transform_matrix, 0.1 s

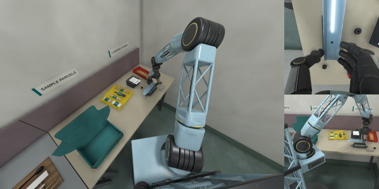R 749 -48 90, 3 2 -100, 71 71 3, 45, tips 0 -35 176, 30 33 178, 0 33 178, -30 33 178. Camera 16 191 819, 63 -10 -77, -15 -99 0
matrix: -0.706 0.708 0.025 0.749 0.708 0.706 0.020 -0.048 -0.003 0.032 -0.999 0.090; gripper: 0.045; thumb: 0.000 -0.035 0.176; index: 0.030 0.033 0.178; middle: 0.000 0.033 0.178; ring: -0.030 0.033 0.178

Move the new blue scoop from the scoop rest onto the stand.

matrix: -0.706 0.707 0.025 0.747 0.708 0.706 0.021 -0.047 -0.003 0.032 -0.999 0.088; gripper: 0.031; thumb: 0.000 -0.025 0.174; index: 0.030 0.029 0.177; middle: 0.000 0.028 0.177; ring: -0.030 0.029 0.177
